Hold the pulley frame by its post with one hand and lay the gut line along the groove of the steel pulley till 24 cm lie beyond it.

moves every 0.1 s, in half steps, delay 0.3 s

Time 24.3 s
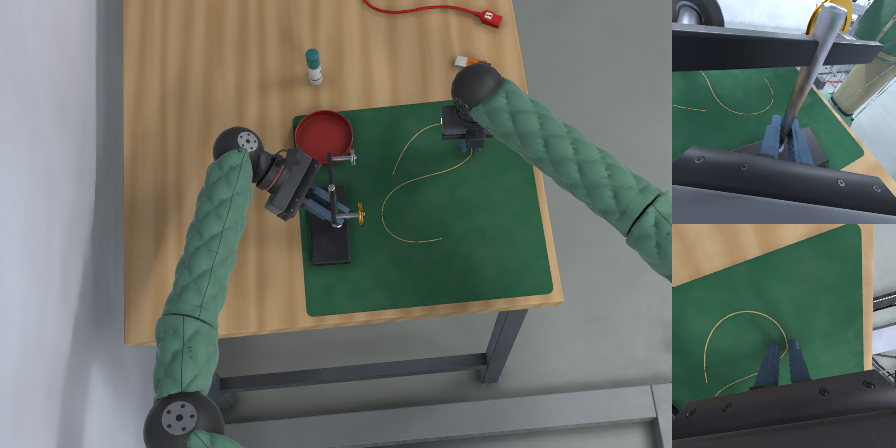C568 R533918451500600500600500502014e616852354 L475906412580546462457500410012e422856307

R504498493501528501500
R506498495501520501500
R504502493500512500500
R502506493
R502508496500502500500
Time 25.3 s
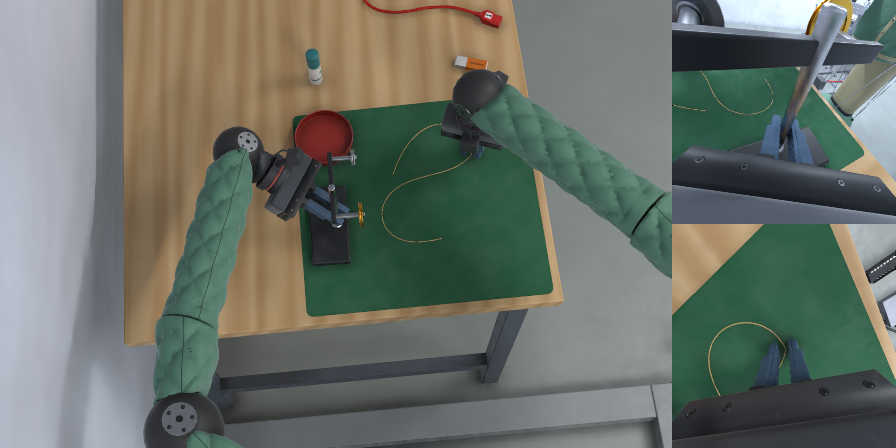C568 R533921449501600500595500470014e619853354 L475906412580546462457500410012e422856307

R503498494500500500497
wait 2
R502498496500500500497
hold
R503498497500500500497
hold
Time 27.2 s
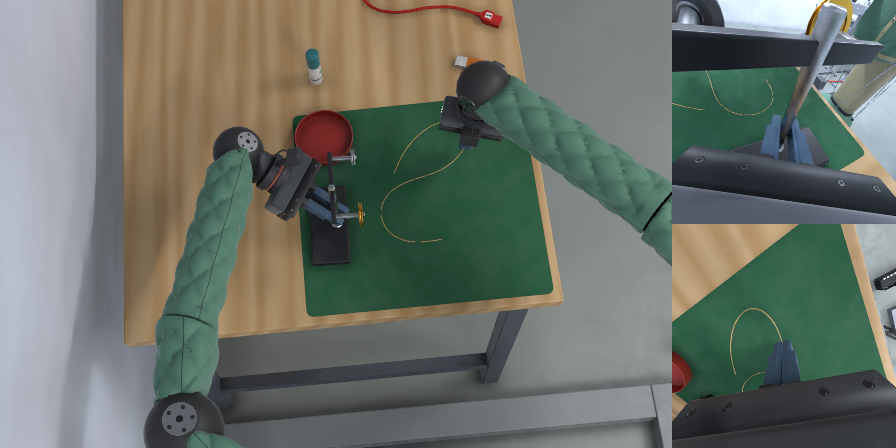C568 R529910449491600502598510483000e623849355 L475906412580546462457500410012e422856307

R435428489505474523500 L502496496
R430432486505474523500
R427434486506472524500e411492482
R424438481508472523500e412490479
R427442475506476521500 L503496497
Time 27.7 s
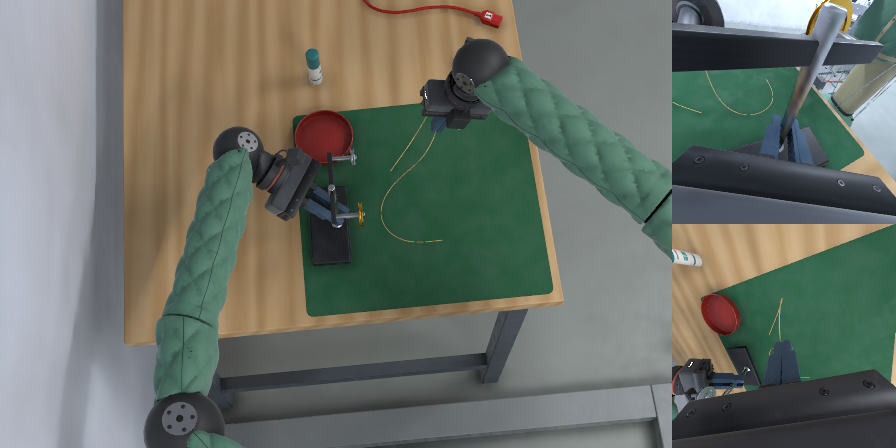C568 R514889447470595502595530508000e620843355 L475907412580546462457500410012e422856307

R432456462504482516500
R441470451503490509500
R447480443
R457490445
R465498459
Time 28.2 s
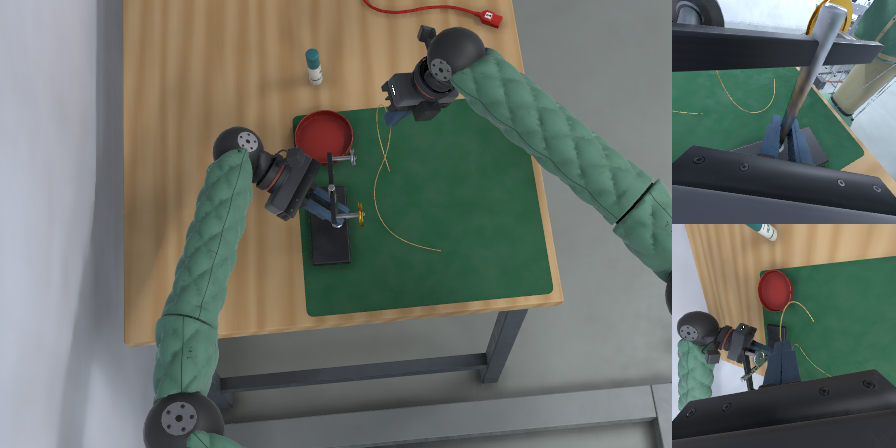C568 R494874442453588497584546530000e609840352 L475907412580546462457500410012e422856307

R471504478e443502483
R479508495
R486506502
hold
hold
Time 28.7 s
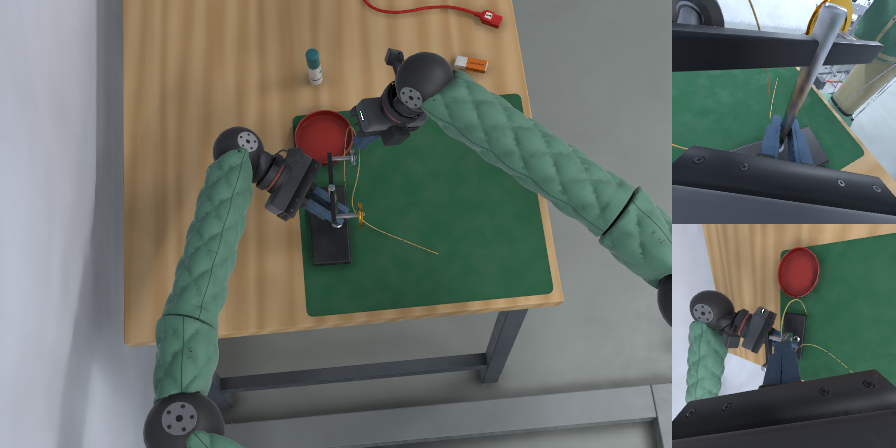C568 R482873431452588497583547532000e606840351 L475907412580546462457500410012e422856307

hold
hold
hold
hold
hold
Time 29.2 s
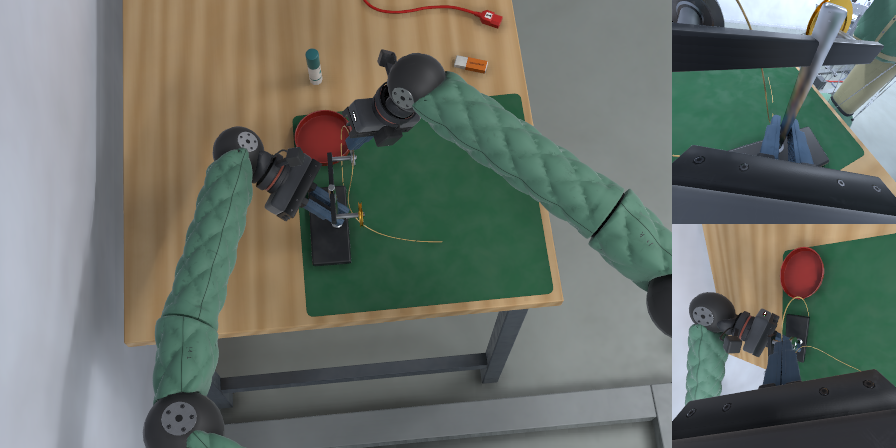C568 R480875432452587497582547532000e603840350 L475907412580546462457500410012e422856307

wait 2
R503502500
R503506503
R501506504
R501506504
R503504503
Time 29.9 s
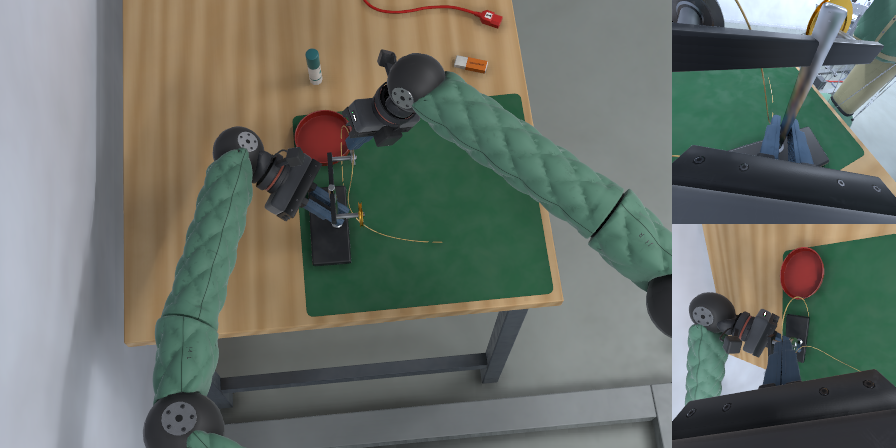C568 R480875432452587497582547532000e602840350 L475907412580546462457500410012e422856307

R504502504
hold
hold
hold
hold
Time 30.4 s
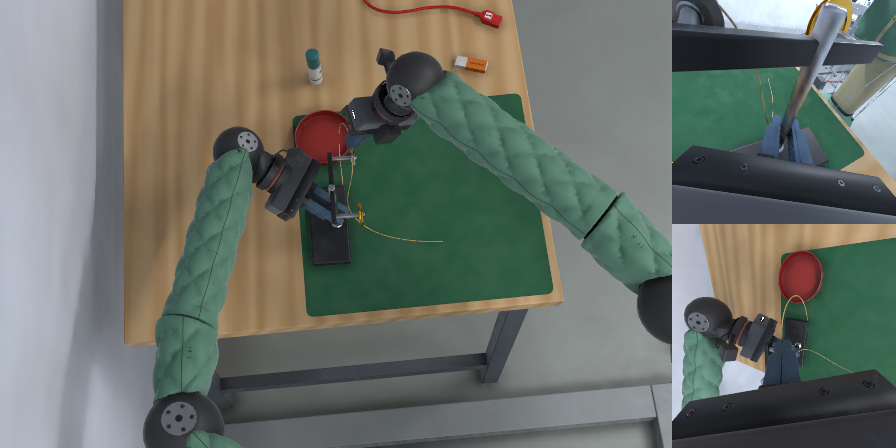C568 R479878435452587497582547532000e599841349 L475907412580546462457500410012e422856307

hold
R504496496500500500514
hold
hold
hold
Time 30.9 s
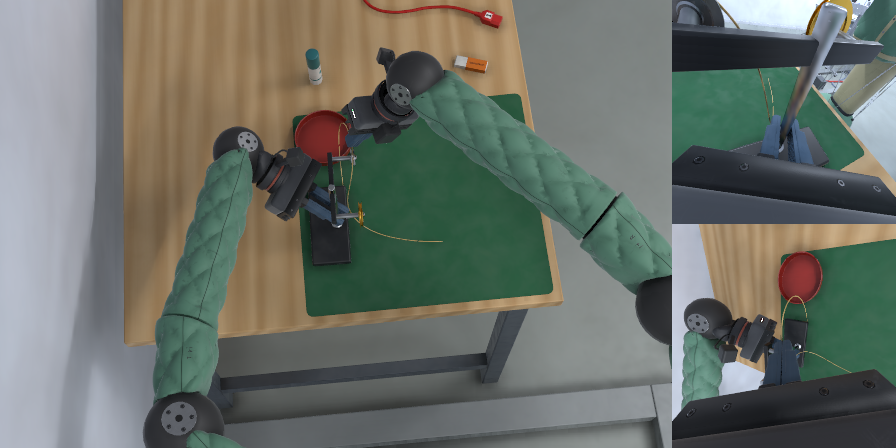C568 R479878435452587497582547532000e599841349 L475907412580546462457500410012e422856307

hold
hold
hold
hold
hold
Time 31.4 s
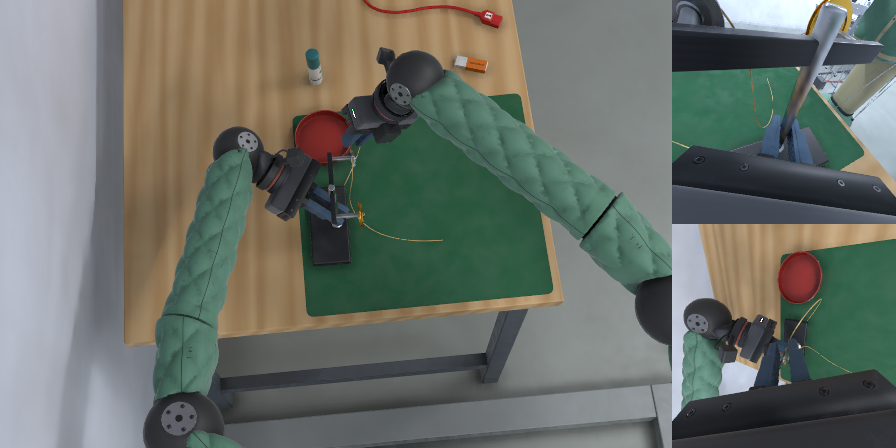C568 R479878435452588497583547532014e599841349 L475907412580546462457500410012e422856307

hold
hold
hold
hold
hold
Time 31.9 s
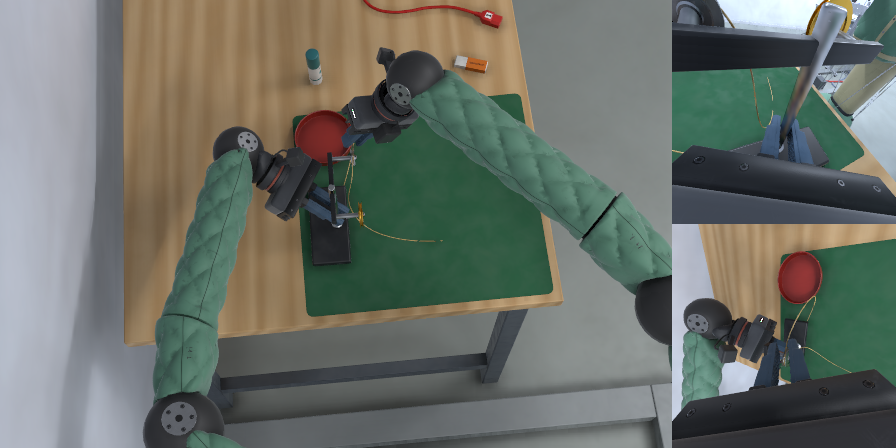C568 R479878435452588497583547532014e599841349 L475907412580546462457500410012e422856307

hold
hold
hold
hold
hold
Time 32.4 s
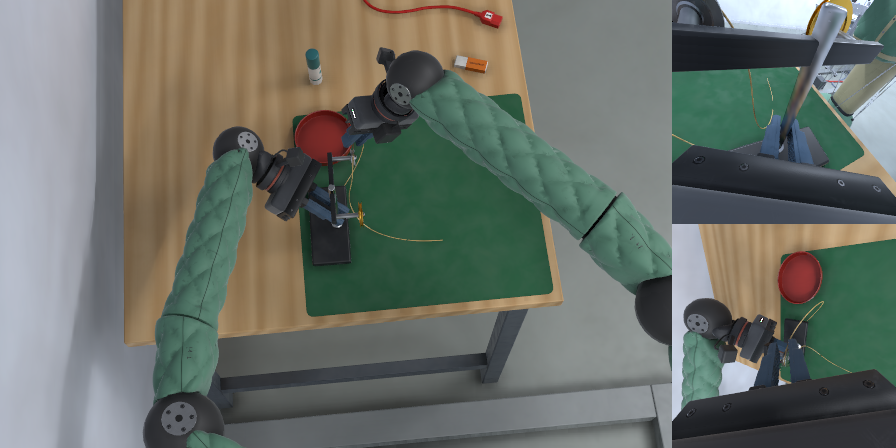C568 R479878435452588497583547532014e599841349 L475907412580546462457500410012e422856307

hold
hold
hold
hold
hold
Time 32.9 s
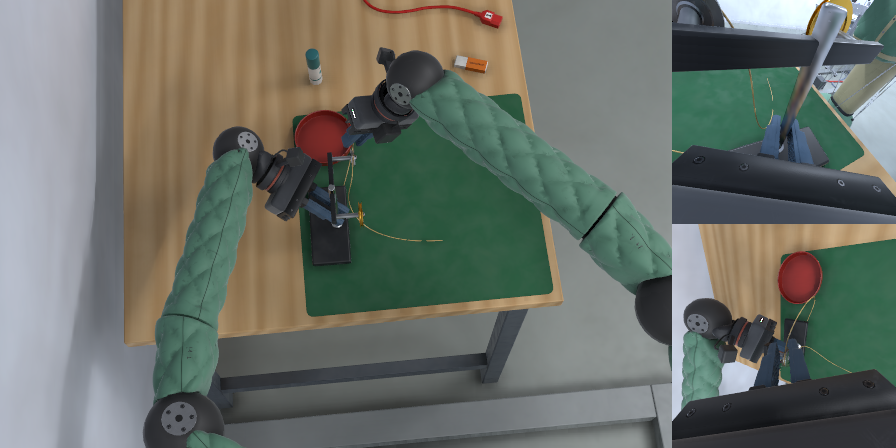C568 R479878435452588497583547532014e599841349 L475907412580546462457500410012e422856307

hold
hold
R509486495
R514476495
R523462498
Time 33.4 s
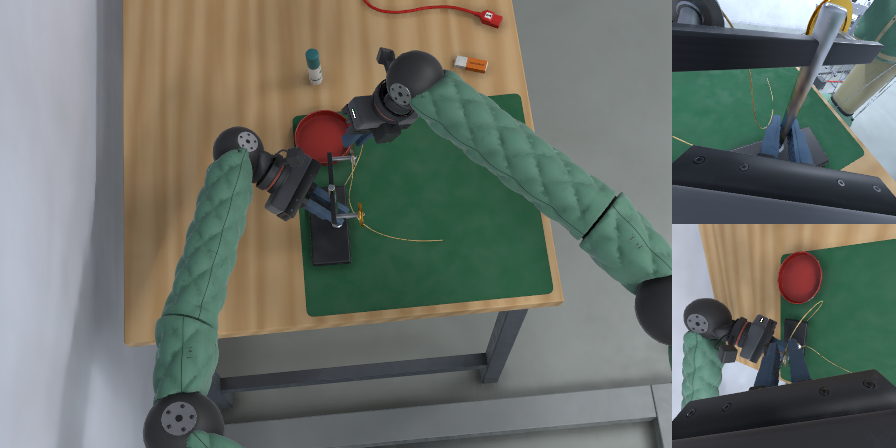C568 R479878435452588497583547532014e599841349 L475907412580546462457500410012e422856307

R530454500501500501520 L503496497500500500532
R538448500
R542444499500500500540
R544442500
R541446500500500500535e494478497 L500496497
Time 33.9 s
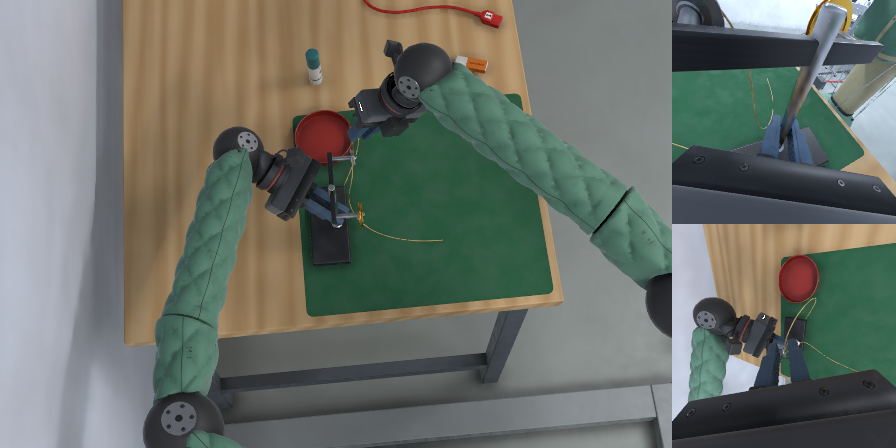C568 R483871435451587497582547532014e603839350 L475907412580546462457500410012e422856307

R534460498e489484497 L493490501
R523470498e480490494 L481484506
R513484496 L463474516
L447466525
L441462528
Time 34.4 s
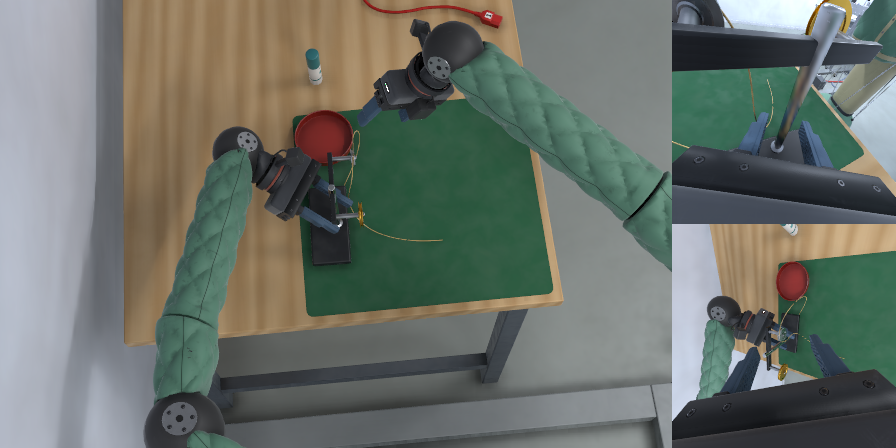C568 R493858436452587497582547532070e613833352 L475906412580545462457500410044e422856307

L444462525
L458468517
L474478508
L490488501
R503496497
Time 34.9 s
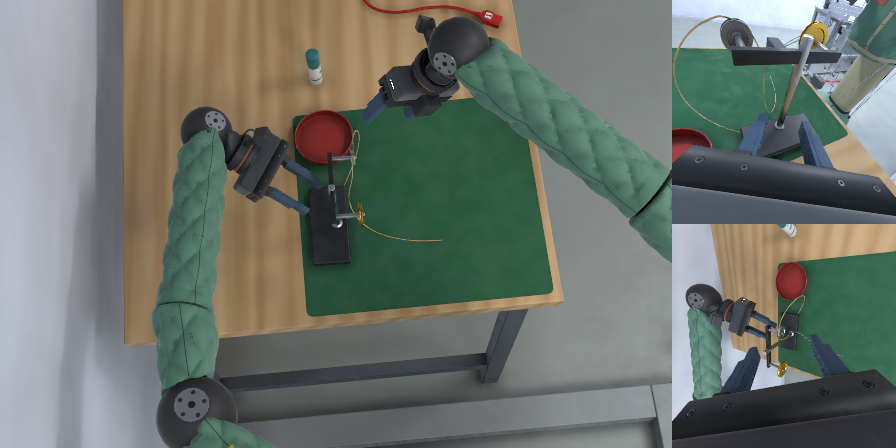C568 R494857436452587497583547532070e614832353 L461899419581545462457500410044e427854313

hold
hold
hold
hold
hold
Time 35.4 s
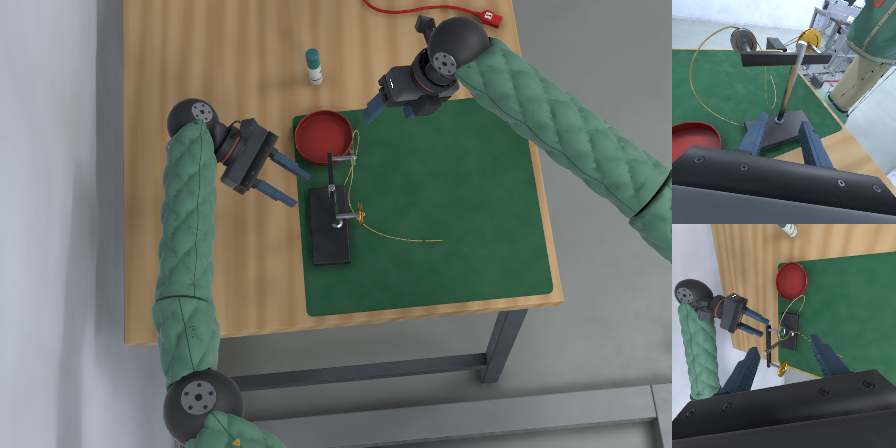C568 R494857436452587497582547532070e614831353 L457896420580545462457500410044e429854315

hold
hold
hold
hold
hold
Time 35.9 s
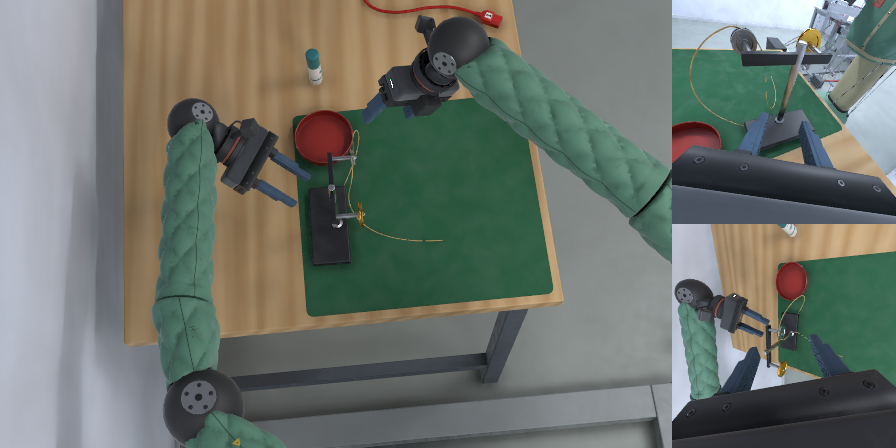C568 R494857436452587497582547532070e614832353 L457896420580545462457500410044e429854315

hold
hold
hold
hold
hold
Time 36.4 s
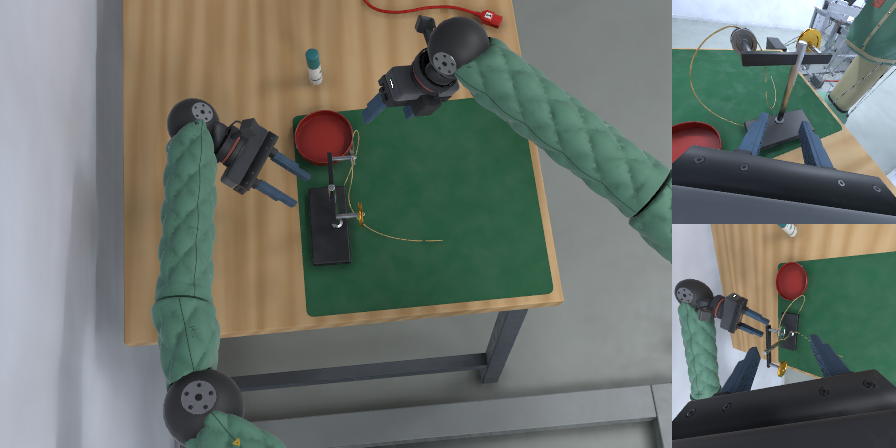C568 R494857436452587497582547532070e614832353 L457896420580545462457500410044e429854315

done
